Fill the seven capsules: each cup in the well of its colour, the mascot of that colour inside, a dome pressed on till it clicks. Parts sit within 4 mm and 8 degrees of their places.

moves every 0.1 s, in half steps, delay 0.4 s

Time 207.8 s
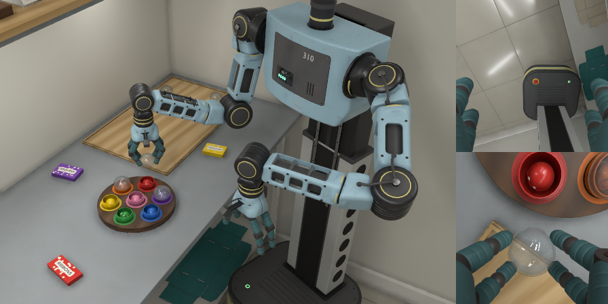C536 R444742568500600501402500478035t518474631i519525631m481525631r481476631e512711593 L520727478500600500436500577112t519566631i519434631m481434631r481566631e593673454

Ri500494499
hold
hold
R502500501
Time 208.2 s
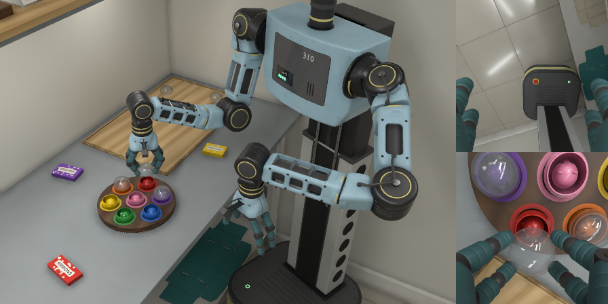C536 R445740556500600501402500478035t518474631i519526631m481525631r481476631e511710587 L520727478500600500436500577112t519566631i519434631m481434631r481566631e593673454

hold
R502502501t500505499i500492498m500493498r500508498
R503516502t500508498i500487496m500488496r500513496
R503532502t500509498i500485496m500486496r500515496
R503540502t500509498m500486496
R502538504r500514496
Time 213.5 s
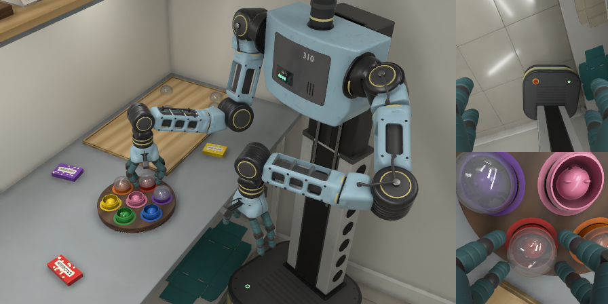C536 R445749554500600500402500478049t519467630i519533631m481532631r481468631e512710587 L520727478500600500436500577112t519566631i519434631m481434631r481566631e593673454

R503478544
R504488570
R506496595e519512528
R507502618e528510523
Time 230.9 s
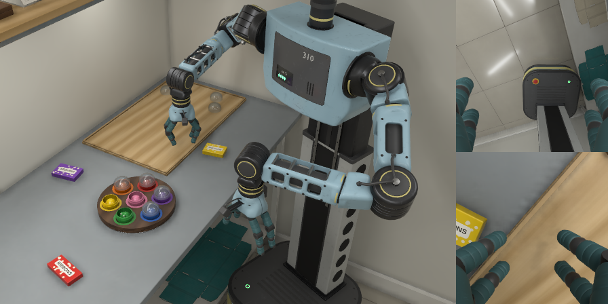C536 R470746611500600498402500478049t518467631i519533631m481532631r481467631e519675668 L520727478500600500436500577112t519566631i519434631m481434631r481566631e593673454

R561502649e630518425
R563502649e606524421
R566502645e581532421
R564504637e560536427
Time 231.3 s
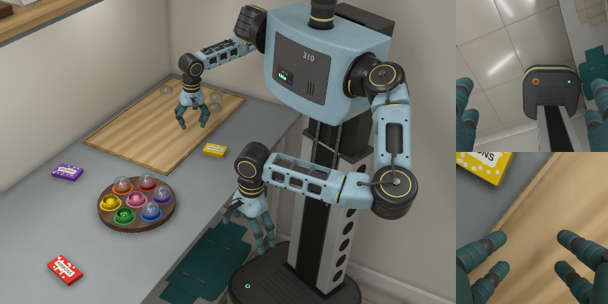C536 R477745634500600499402499478049t518467631i519533631m481532631r481467631e547676663 L520727478500600500436500577112t519566631i519434631m481434631r481566631e593673454

R562504623e538538436
R554504603e521538446
R543504577e509536457
R530506551e500530468
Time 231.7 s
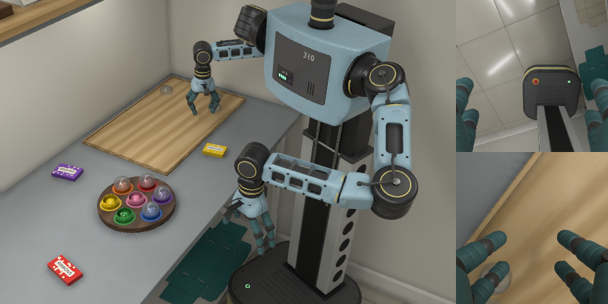C536 R486745657499600500402499478049t518467631i519533631m481532631r481467631e562680652 L520727478500600500436500577112t519566631i519434631m481434631r481566631e593673454

R519506526e500520480
Re498510489
hold
hold
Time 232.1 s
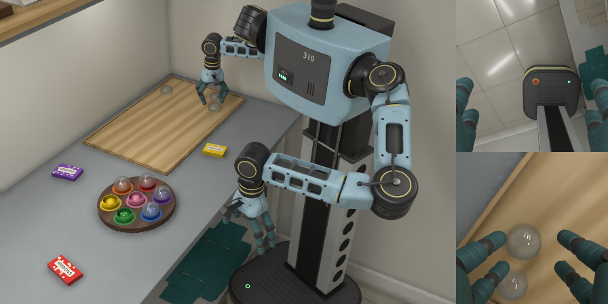C536 R493745672499600500402499478049t518467631i519533631m481532631r481467631e564685645 L520727478500600500436500577112t519566631i519434631m481434631r481566631e593673454

hold
hold
R502500501
R502502501
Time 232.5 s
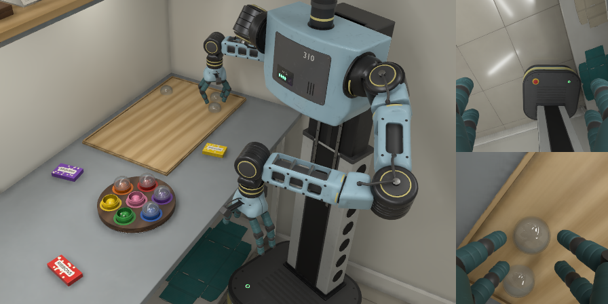C536 R494746673500600500402500479049t518467631i519533631m481532631r481467631e564686644 L520727478500600500436500577112t519566631i519434631m481434631r481566631e593673454

R502514501e494516488
R501528498e489530477
R501540498e489532475
R501544498
R501538498
R501530498
R502518501
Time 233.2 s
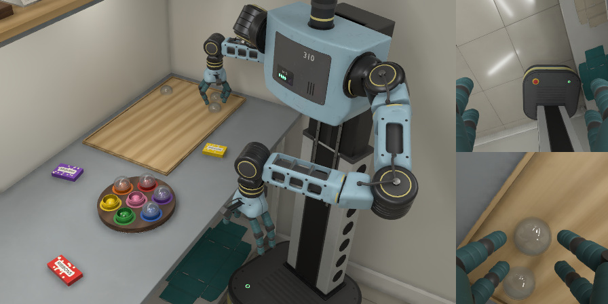C536 R494748673500600500402500479049t518467631i519533631m481532631r481467631e563689641 L520727478500600500436500577112t519566631i519434631m481434631r481566631e593673454

hold
hold
hold
hold
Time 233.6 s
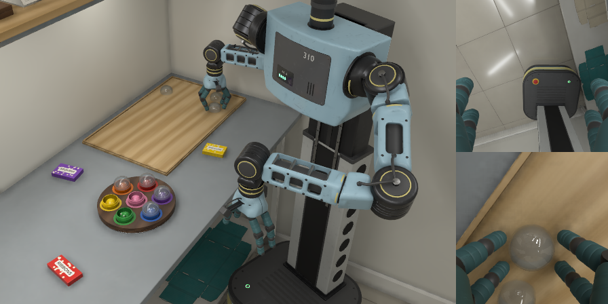C536 R494754673500600500402500479049t518467631i519533631m481532631r481467631e562691640 L520727478500600500436500577112t519566631i519434631m481434631r481566631e593673454

hold
R501500498
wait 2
Rt500511501i500489501m500489500r500511500
Rt500503500i500495500m500495499r500505499
Rt500503500m500496499r500504499
Rt500501500i500499500m500498500r500502500
Rt500506499i500493499m500493499r500507499
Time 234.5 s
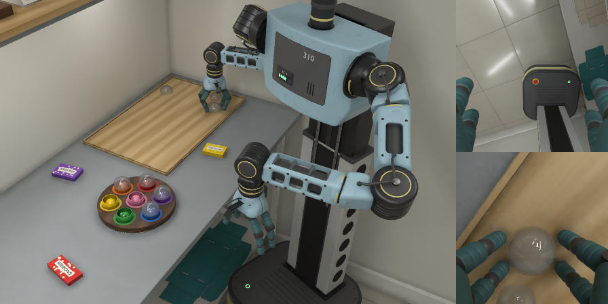C536 R494755673500600500402500479049t518468631i519532631m481532631r481468632e562691640 L520727478500600500436500577112t519566631i519434631m481434631r481566631e593673454

Rt500508499i500489498m500490498r500511498
R503492500t500506499i500491498m500492498r500508498
R503478500500498500500m500492498
R503464500
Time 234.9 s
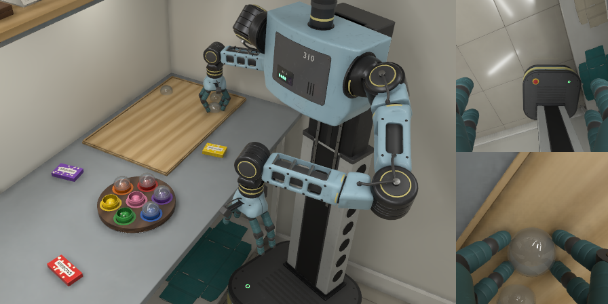C536 R494755673500600500402500479039t518472631i519528631m481527631r481473631e562691640 L520727478500600500436500577112t519566631i519434631m481434631r481566631e593673454

R502452501i500493498
R497452493
R492462480
R483476458
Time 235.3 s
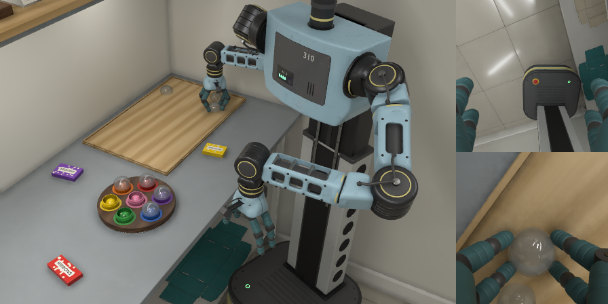C536 R494753672500600500402500478035t518474631i519526631m481525631r481475631e563691640 L520727478500600500436500577112t519566631i519434631m481434631r481566631e593673454

R473488434
R465496408
R457498385
R450500371
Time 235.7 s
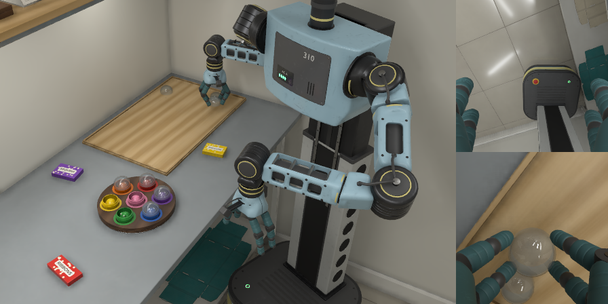C536 R494747672500600500402500478035t518474631i519526631m481525631r481475631e563689641 L520727478500600500436500577112t519566631i519434631m481434631r481566631e593673454

R446498363
R445498360t500505499i500492498m500492498r500508498e454546472
R445498360t500506499i500491498m500491498
R445498360m500490498r500509498
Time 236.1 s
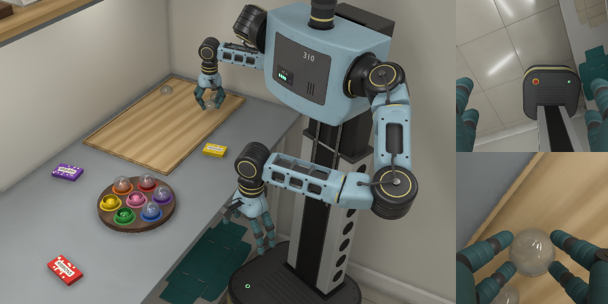C536 R488746657500600501402500478035t518474631i519526631m481525631r481475631e561693638 L520727478500600500436500577112t519566631i519434631m481434631r481566631e593673454

R445498360
R445498360
R445498360
R447498361
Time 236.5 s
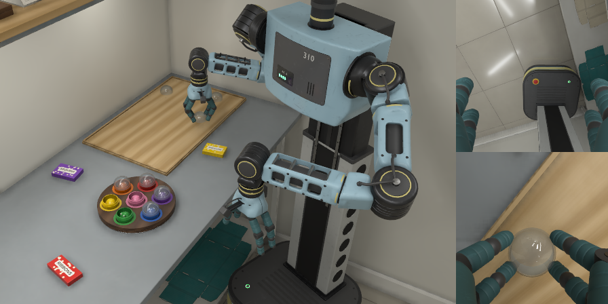C536 R479746635500600501402500478035t518475631i519525631m481525631r481475631e554701634 L520727478500600500436500577112t519566631i519434631m481434631r481566631e593673454

R447498361
R447492361
R445484360
R444474359e388518454
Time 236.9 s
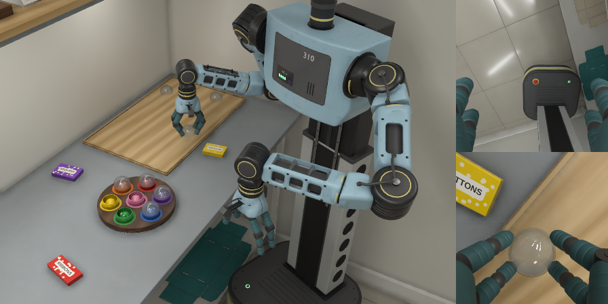C536 R472746616500600501402501478034t518475631i519525631m481525631r481476631e545706629 L520727478500600500436500577112t519566631i519434631m481434631r481566631e593673454

R444468359e361500492
R446470363e352488497
R448478367e369484470
R448488367
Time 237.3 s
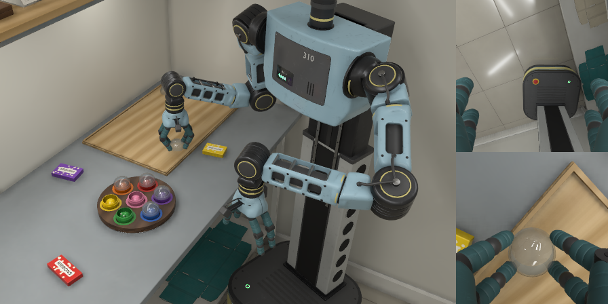C536 R463745594500600501402501478034t518475631i519525631m481525631r481476631e531712620 L520727478500600500436500577112t519566631i519434631m481434631r481566631e593673454

R447492364
R446496358
R446496358
R446498358
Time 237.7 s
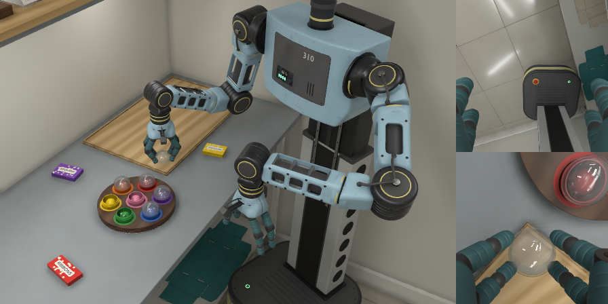C536 R453741569500600501402500478034t518475631i519525631m481525631r481476631e506711614 L520727478500600500436500577112t519566631i519434631m481434631r481566631e593673454

R446498358
R449498365
R454498376
R461498396
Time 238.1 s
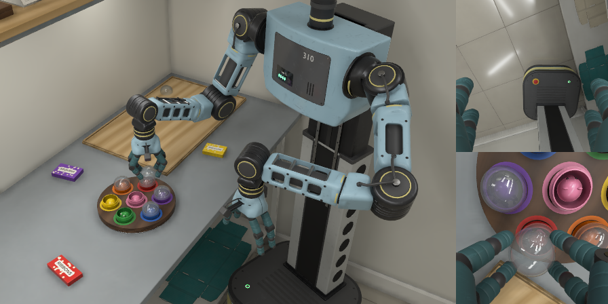C536 R445740547501600502402501478034t518475631i519525631m481525631r481476631e495707597 L520727478500600500436500577112t519566631i519434631m481434631r481566631e593673454

R474498420
R484498447
hold
hold
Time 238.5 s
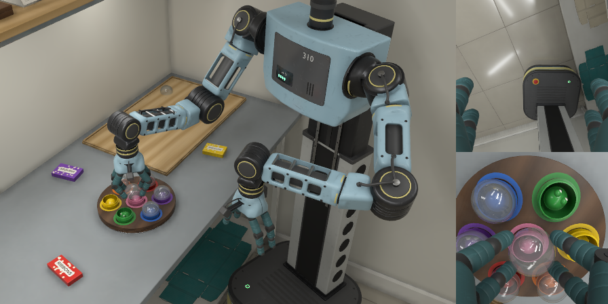C536 R437740527501600502402501478034t518475631i519525631m481525631r481476631e487697580 L520727478500600500436500577112t519566631i519434631m481434631r481566631e593673454

R501500496t500504499i500494499m500494499r500505499
hold
hold
hold
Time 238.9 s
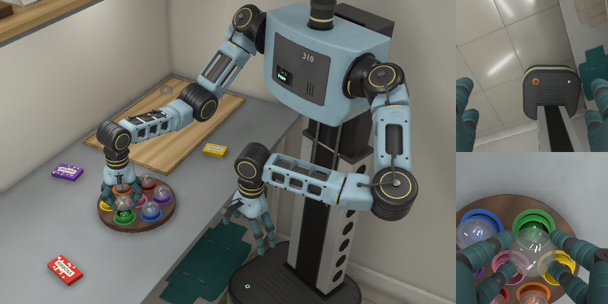C536 R434740518500600501402501478034t518475631i519525631m481525631r481476631e485692575 L520727478500600500436500577112t519566631i519434631m481434631r481566631e593673454

R500514503t500507498i500489497m500489497r500510497
R502530504t500510497i500484495m500484495r500515495
R502538504
R503536502m500484495
R502528501r500514496
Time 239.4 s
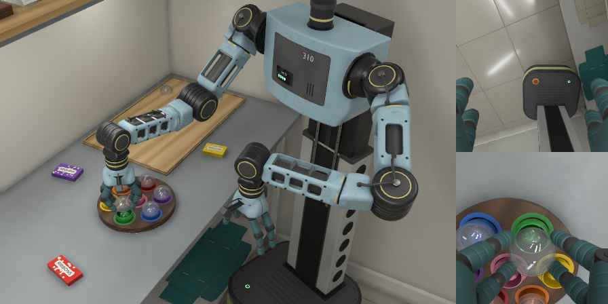C536 R434740517500600500402500478035t518475631i519526631m481525631r481475631e485692574 L520727478500600500436500577112t519566631i519434631m481434631r481566631e593673454

R502522501
R500520503
R500522503
R502526504t500511497i500483495m500483495r500515496
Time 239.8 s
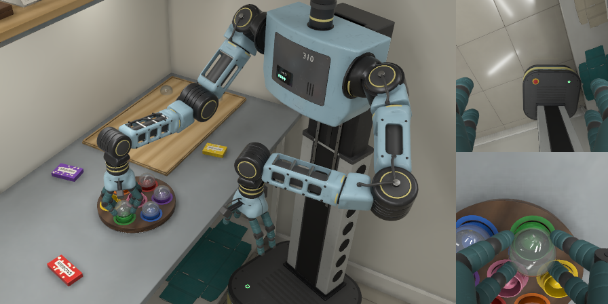C536 R434746517500600500402500478034t519475630i519525631m481524631r481476630e485692574 L520727478500600500436500577112t519566631i519434631m481434631r481566631e593673454

R500530503t500513496i500481494m500481494r500518494
R500530503t500514496i500479493m500479493r500520494
Rt499515495i500477492m500479493r500521492
R502510501t499514496r500521493
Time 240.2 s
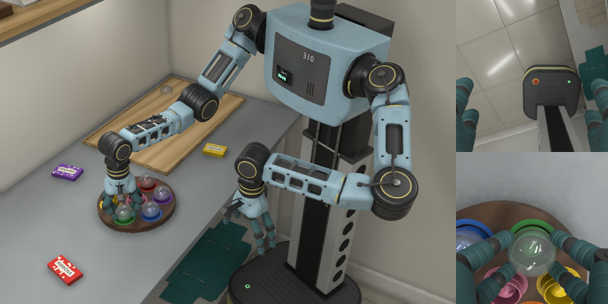C536 R434748517500600500403500478034t519475631i519525631m481524630r481476630e485692574 L521727478500600500436500577112t519566631i519434631m481434631r481566631e593673454

R503498502i500478493
R503488502
R503482502
R503482502
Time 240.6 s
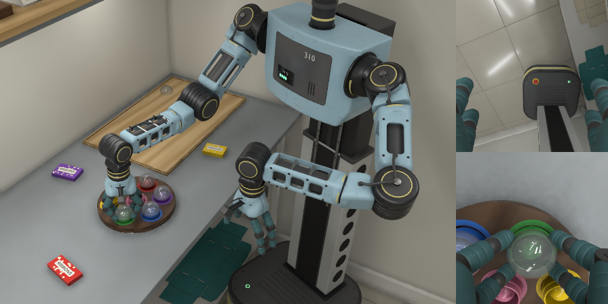C536 R433750518499600500403499478033t519475630i519524630m481524630r481477630e485691574 L521727478500600500436500577112t519566631i519434631m481434631r481566631e593673454

R503484502t499512497i500481494m500482495r500517495
Rt499510498i500484495m500486496r500514496
hold
hold
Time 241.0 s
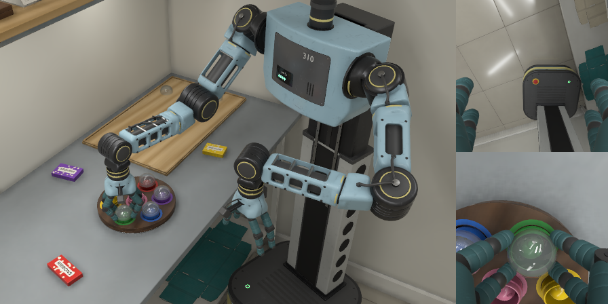C536 R433749517500600500403500478034t519475630i519525631m481524630r481477630e485692574 L520728478500600500436500577112t519566631i519434631m481434631r481566631e593673454

hold
R502506501
R502510501
R502512504
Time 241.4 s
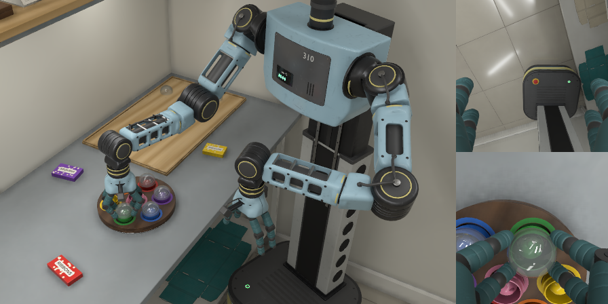C536 R434747518500600500402500478034t519475630i519525631m481524630r481476631e485692574 L520727478500600500436500577112t519566631i519434631m481434631r481566631e593673454

hold
hold
hold
R502498501
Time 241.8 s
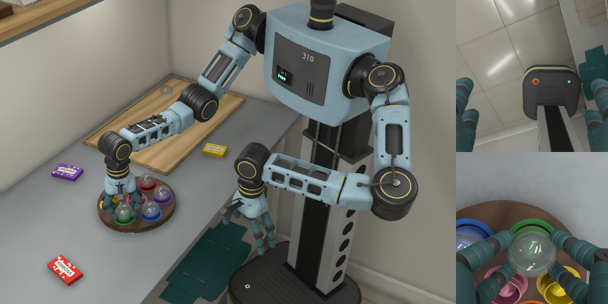C536 R434748517500600500402500478034t519475630i519525631m481524630r481476631e485692574 L520727478500600500436500577112t519566631i519434631m481434631r481566631e593673454

hold
Rt500508498i500488497m500489497r500511497
Rt500503499i500496499m500496499r500504499
Rt500499500i500501500m500501500r500499500
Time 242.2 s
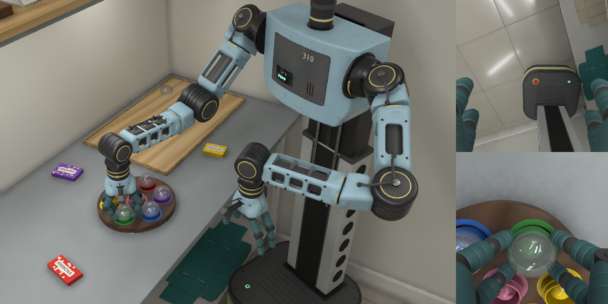C536 R434749518500600500402500478034t519475630i519525631m481524630r481476631e485692574 L520727478500600500436500577112t519566631i519434631m481434631r481566631e593673454

Rt500497500i500503500m500503500r500497500
Rt500495500i500505500m500505500r500495500
Rt499493500i500506500m500507500r500492500
Rt499495501
Rt499498501m500504501r500496500
Ri500501500
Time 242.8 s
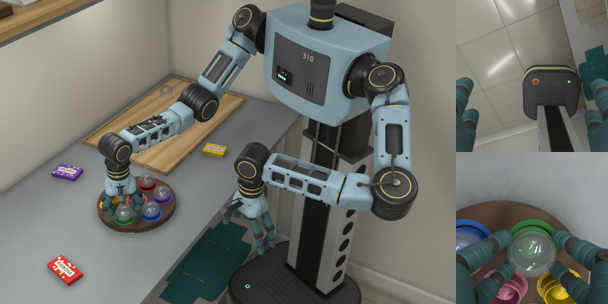C536 R434749517500600500402500478040t519472630i519528631m481527630r481473631e485692574 L520727478500600500436500577112t519566631i519434631m481434631r481566631e593673454

R500486503
R500474503
R500460503
R502456504
R507460515
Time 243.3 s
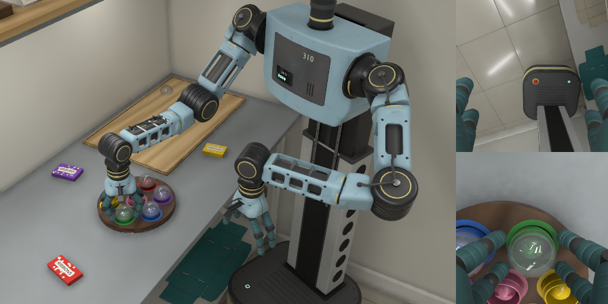C536 R434749517500600500402500478049t518467631i519532631m481533631r481468631e485692574 L520727478500600500436500577112t519566631i519434631m481434631r481566631e593673454

R512470531
R521482557
R531492581
R539498607
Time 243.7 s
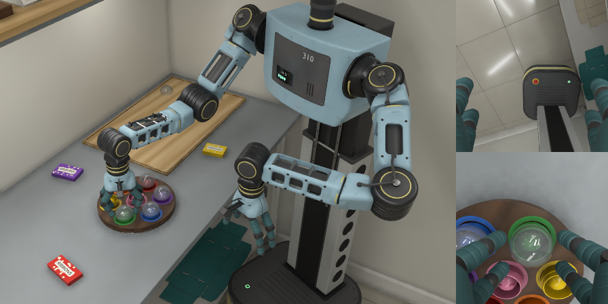C536 R434743518500600500402500478049t518468631i519532631m481533631r481468631e485692575 L520727478500600500436500577112t519566631i519434631m481434631r481566631e593673454

R545500626
R550500636
R551500642
R551500642501500498500
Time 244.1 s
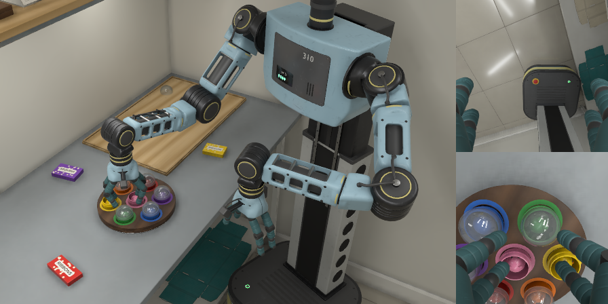C536 R437740526500600500402500478049t518468631i519532631m481533631r481468631e489700584 L520727478500600500436500577112t519566631i519434631m481434631r481566631e593673454

R551500642
R551502642
R551504642
R552512640
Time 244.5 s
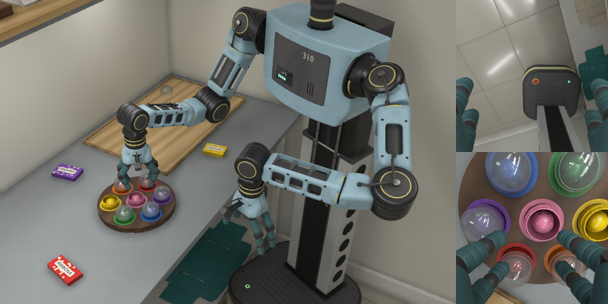C536 R444740546499600499403499478049t518468631i519532631m481533631r481468631e497708601 L520727478500600500436500577112t519566631i519434631m481434631r481566631e593673454

R551520642
R551526642
R552528643
R551524642
